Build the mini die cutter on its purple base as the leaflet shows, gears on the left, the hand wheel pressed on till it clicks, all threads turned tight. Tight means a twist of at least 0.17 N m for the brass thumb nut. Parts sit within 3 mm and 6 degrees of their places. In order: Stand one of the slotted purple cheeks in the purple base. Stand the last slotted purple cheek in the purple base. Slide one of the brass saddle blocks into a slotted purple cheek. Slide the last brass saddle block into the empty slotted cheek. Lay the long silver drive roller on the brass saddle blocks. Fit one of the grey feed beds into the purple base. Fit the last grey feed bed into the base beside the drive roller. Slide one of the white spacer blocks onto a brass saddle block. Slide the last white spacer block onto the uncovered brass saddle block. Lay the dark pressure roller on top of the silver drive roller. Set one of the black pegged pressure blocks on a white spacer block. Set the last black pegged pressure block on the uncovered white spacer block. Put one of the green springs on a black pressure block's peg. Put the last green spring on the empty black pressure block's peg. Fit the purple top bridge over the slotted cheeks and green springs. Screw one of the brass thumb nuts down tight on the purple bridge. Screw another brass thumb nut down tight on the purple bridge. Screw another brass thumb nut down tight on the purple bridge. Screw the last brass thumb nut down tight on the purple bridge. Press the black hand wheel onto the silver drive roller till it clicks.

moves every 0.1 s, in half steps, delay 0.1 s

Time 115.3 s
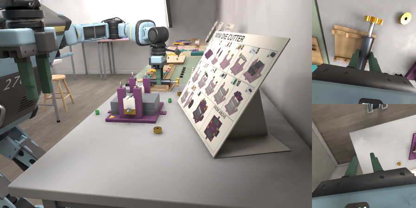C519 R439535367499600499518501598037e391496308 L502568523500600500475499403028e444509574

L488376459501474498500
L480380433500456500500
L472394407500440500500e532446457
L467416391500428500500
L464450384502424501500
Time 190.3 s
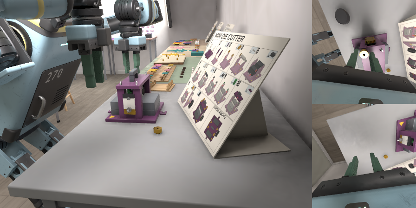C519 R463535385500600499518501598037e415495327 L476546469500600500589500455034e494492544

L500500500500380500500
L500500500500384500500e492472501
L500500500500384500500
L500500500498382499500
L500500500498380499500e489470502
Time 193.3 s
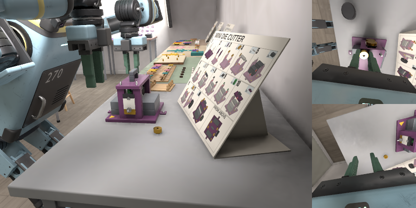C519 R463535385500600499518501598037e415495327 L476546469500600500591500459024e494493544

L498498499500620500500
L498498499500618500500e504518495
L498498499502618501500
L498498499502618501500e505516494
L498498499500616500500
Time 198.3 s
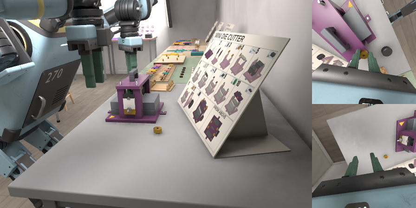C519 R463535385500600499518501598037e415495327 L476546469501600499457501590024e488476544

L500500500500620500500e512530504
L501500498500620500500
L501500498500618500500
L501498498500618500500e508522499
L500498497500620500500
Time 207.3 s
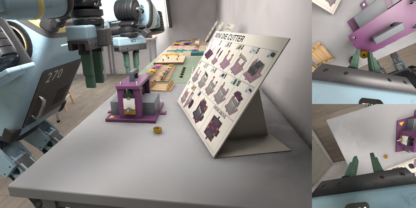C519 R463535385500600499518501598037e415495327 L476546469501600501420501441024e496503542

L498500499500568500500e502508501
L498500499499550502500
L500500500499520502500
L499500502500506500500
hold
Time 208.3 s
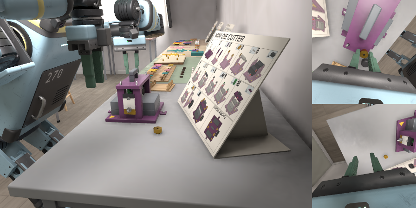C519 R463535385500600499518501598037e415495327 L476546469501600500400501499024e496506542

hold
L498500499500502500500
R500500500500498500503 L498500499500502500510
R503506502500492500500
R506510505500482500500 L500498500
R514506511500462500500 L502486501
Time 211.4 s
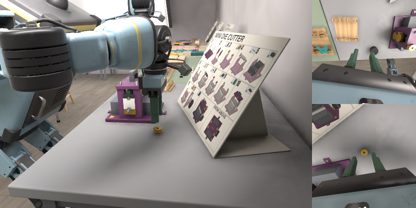C519 R497568409498600500484500401044e452513347 L485534511500600500456500410034e475498585

R500500500
hold
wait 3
R501516498500500497500
R504532498
R501540498
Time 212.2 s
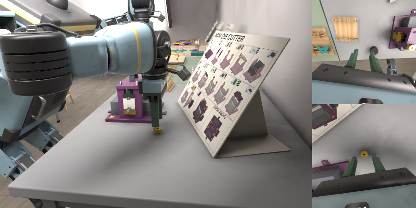C519 R497572409500600500483500401044e451514346 L485534511500600500456500410034e475498585

R500536500
R500522500
hold
R500500500
R499500502500500500469
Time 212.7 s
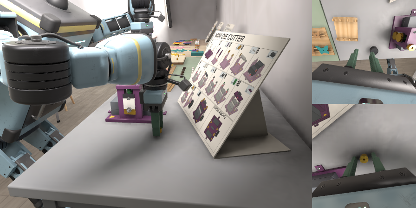C519 R497578409500600500483500401044e451518347 L485534511500600500456500410034e475498585

hold
R500500500
hold
hold
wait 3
R500484500
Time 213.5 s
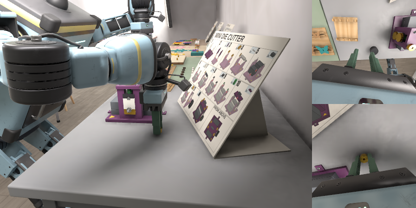C519 R497578409500600500483500401022e451518347 L485534511500600500456500410034e475498585

R500462500
R498430503500494500500e503462502
R492402511500484500500e503450502
R484384525500466500500e510444513
R475388537499448502500e514448518
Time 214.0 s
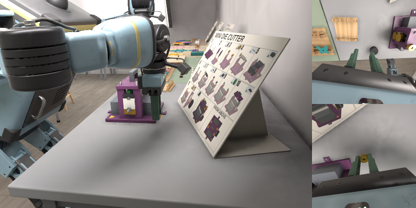C519 R497564410501600500489500401022e451511347 L485534511500600500456500410034e475498585

R471406546500432500500e518452526
R469436552500426500500
R468464553500424500500
R466488552499424502500
R467498551500426500500
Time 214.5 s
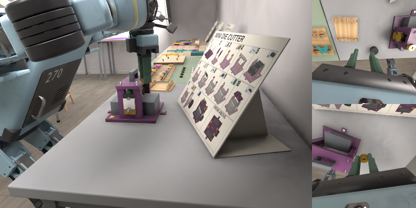C519 R489542422501600500547500412022e456501353 L485534511500600500456500410034e475498585

R471500546500434500500e520498527
R478500533500452500500e513494520
R486500522502470501500
R494502511502486501500
hold
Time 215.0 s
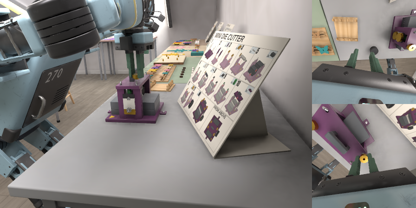C519 R482542432500600500585500447022e461501359 L485534511500600500456500410034e475498585

hold
hold
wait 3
R500508500
R500516500500498500500
R500518500
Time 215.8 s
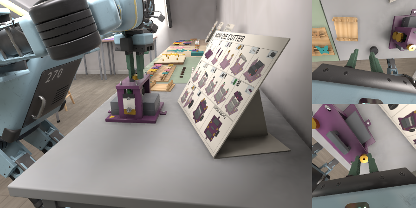C519 R482543432500600500586500449022e461502359 L485534511500600500456500410034e475498585

R498516499
R498510499
hold
hold
R500502497497548500500
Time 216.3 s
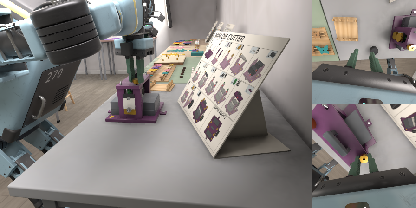C519 R482546433500600501586500449022e461504359 L485534511500600500456500410034e475498585

R500502497497598500500e498486499
R500502497500618500500
R500502497500620500500
R500500497499618502500e496480502 L501500498
R500500497499618502500
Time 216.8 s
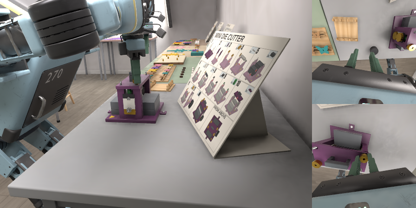C519 R482546432500600500515500401022e461501359 L485534511500600500456500410034e475498585

R500500497500620500500
R500500497500620500500e496482499
R498500499500620500500
R500500500500618500500
R500500500502618501500e496482502
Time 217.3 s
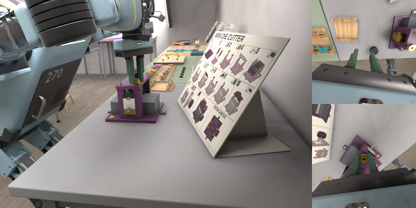C519 R482546432500600499419500442022e460496359 L486534511500600500456500410034e475498585

R500500500502618501500
R500500500500620500500e494478501
R500500500500616500500
R500500500500616500500e496482502
R500500500500618500500
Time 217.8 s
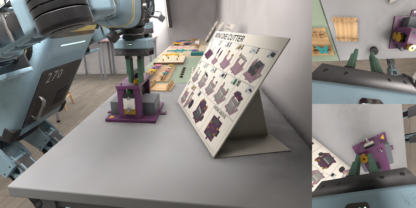C519 R482546432499600499411500545022e459492359 L486534511500600500456500410034e475498585

R500500500500620500500e491474498
R501500498500620500500
R501500498500618500500
R501500498500618500500e492476501
R501500498500618500500
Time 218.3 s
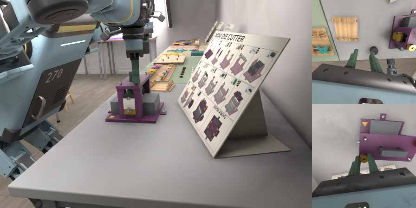C519 R482546432499600500500500600022e457486360 L485534511500600500456500410034e475498585

R501500498500618500500
R501500498500620500500e491474506
R501500498500618500500
R501500498500618500500
R501500498500612500500e490472507
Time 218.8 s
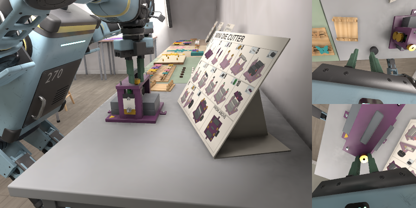C519 R482546432499600500588501547022e455480361 L485534511500600500456500410034e475498585

R501498498498568499500
R501498498498524499500
hold
hold
R501500498500482500512
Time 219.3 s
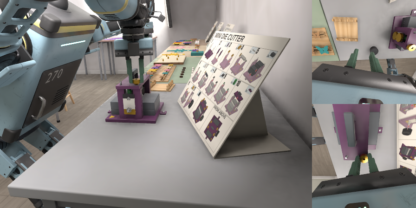C519 R482546432499600500600501506022e454476362 L486534511500600500456500410034e475498585

R501500498500460500500
R500500500500428500500
R500500500498400499500e508520493
R500500500498384499500
R500500500500382500500
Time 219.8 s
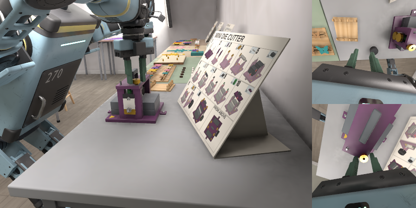C519 R482546432500600500579500562034e455479361 L486534511500600500456500410034e475498585

R500502500500382500500e506524492
R500502500500384500500
R499500502500384500500
R500500500500384500500e507522498
R500502500500384500500
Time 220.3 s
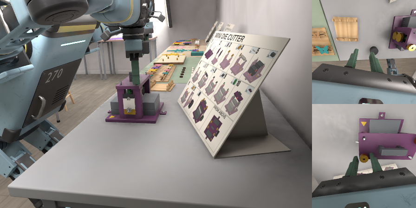C519 R482546432499600500481500598034e457487359 L486534511500600500456500410034e475498585

R500502500500384500500e506518499
R500500500500384500500
R500500500498382499500e504514498
R500500500500382500500
R500500500500382500500
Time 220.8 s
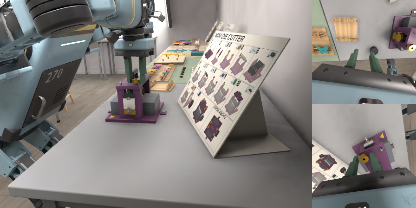C519 R482546432500600500404500530034e458492359 L486534511500600500456500410034e475498585

R500500500500384500500e504518498
R500500500500382500500
R500500500500382500500e503512500
R500502500500382500500
R500500500500382500500
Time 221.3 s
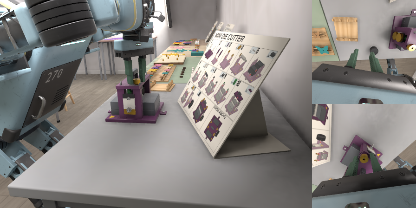C519 R482546432499600500429499429034e460496359 L486534511500600500456500410034e475498585

R500500500500384500500e504518501
R500500500501384498500
R500500500501382498500e501512498
R500500500500382500500
R500500500498390499500
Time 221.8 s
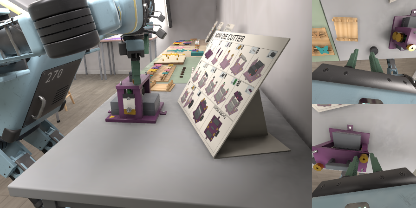C519 R482546432500600500530500404034e461501359 L486534511500600500456500410034e475498585

R500502500500432500500
hold
R500500500500496500500
hold
R500500500500504500478
R500500500500518500500e498492499
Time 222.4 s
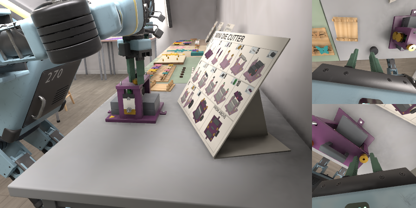C519 R482546432500600500566500425034e461503359 L486534511500600500456500410034e475498585

R500500500500538500500
R501500498500572500500
R501500498500600500500e497484498
R501500498500616500500
R500500500500618500500
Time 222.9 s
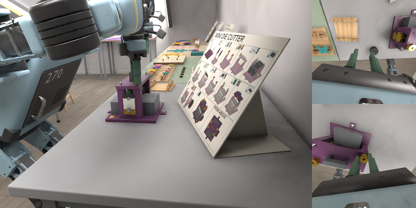C519 R482547432500600500522500402023e461501359 L486534511501600500456500410034e475498585

R500498500500616500500e496480499
R500498500500618500500
R500498500500618500500
R501498498500618500500e496484499
R500498500500618500500
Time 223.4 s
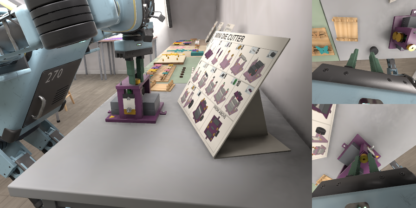C519 R482547432500600500424500436023e460497359 L486534511500600500456500410034e475498585

R500498500500618500500e496480502
R500498500500616500500
R500498500500616500500e494478501
R500498500500618500500
R500498500500618500500e493474502
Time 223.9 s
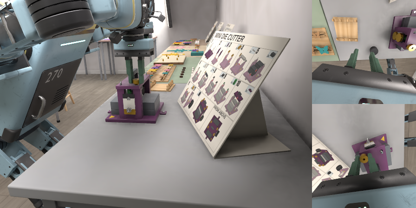C519 R482547432500600500407500537023e459492359 L486534511500600500456500410034e475498585

R500498500500616500500
R500498500500616500500
R500498500500618500500e495480504
R500498500500618500500
R500498500500618500500e492474504
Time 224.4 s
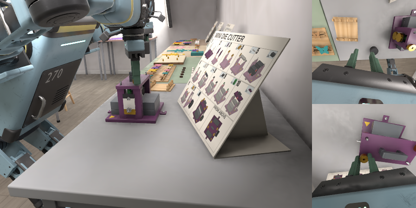C519 R482547432499600499490500599023e457487360 L486534511500600500456500410034e475498585

R500498500500616500500
R500498500500616500500e491472506
R500498500500618500500
R500498500500618500500
R500498500500608500500e491472508
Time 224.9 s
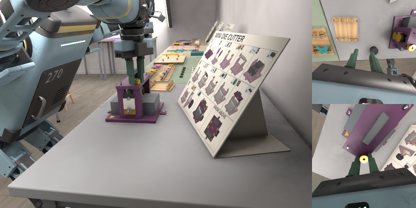C519 R482547432499600500583501555023e455480361 L486534511500600500456500410034e475498585

R500498500500568500500
R500498500500526500500
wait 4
R502496501
hold
hold
R502496501500484500511
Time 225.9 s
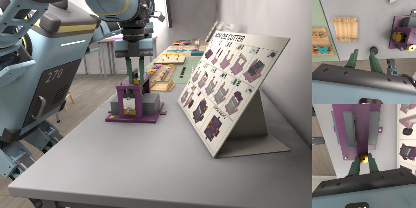C519 R482547432499600500600501507023e454476362 L486534511500600500456500410034e475498585

R502496501500460500500
R501496498501426498500
R498500499500398500500e506522492
R498502499500386500500
R500500500500382500500e508524496
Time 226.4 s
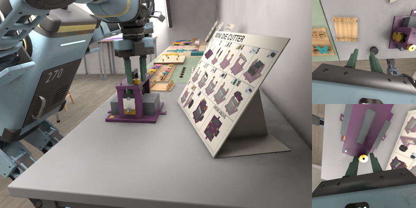C519 R482546432500600500584500554034e455480361 L486534511500600500456500410034e475498585

R500500500500382500500
R500500500500382500500e508524499
R500502500500382500500
R500500500500382500500e505518496
R500500500500382500500
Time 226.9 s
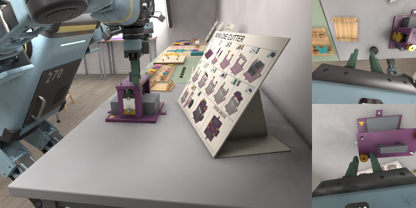C519 R482546432499600500491500600034e457487359 L486534511500600500456500410034e475498585

R500500500498382499500
R500502500500384500500e506520499
R500500500500384500500
R500500500500382500500e504518498
R500500500500382500500
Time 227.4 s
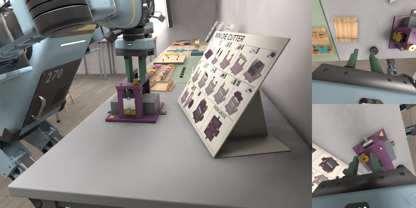C519 R482546432499600500408499538034e459492359 L486534511500600500456500410034e475498585

R500500500500382500500e504514501
R500500500500380500500
R500500500500380500500
R500500500500382500500e502516497
R500500500501382498500
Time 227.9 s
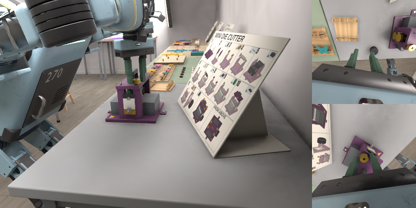C519 R482546432499600500424499435034e460497359 L486534511500600500456500410034e475498585

R500500500501382498500
R500500500498382499500e504512501
R500500500498382499500
R500500500500382500500
R500502500500390500500e501512498
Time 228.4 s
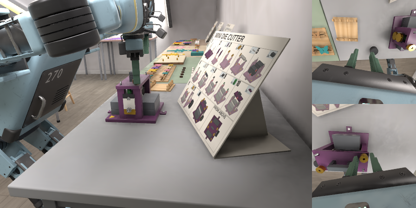C519 R482546432500600499522499403034e461501359 L486534511501600500456500410034e475498585

R500500500500430500500
R500500500
R500500500500496500500
hold
R500500500500504500478
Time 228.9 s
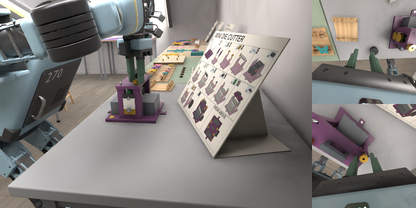C519 R482546432500600500569500428034e461503359 L486534511500600500456500410034e475498585

R500500500500518500500
R500500500500538500500
R501500498500572500500
R501500498500602500500e497484498
R501500498500616500500
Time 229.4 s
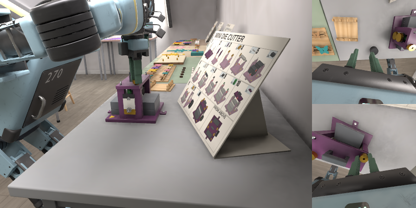C519 R482546432500600500536500407024e461502359 L486534511500600500456500410034e475498585

R501500498500620500500
R501500498500618500500e496482499
R501500498500618500500
R501500498500618500500
R501500498500620500500e496480502
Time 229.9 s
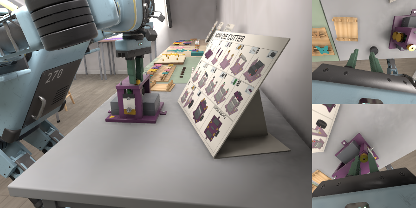C519 R482546432499600500434499425024e460498359 L485534511500600500456500410034e475498585

R501500498500620500500
R501500498500618500500
R501500498500618500500e494478501
R503500500500620500500
R503500500500620500500
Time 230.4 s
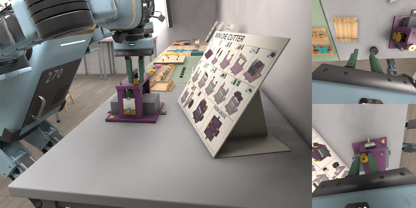C519 R482546432500600500403500525024e459493359 L486534511500600500456500410034e475498585

R503500500500618500500e494480501
R503500500500618500500
R503498500500620500500e493476502
R503498500500618500500
R503498500500618500500e492472504
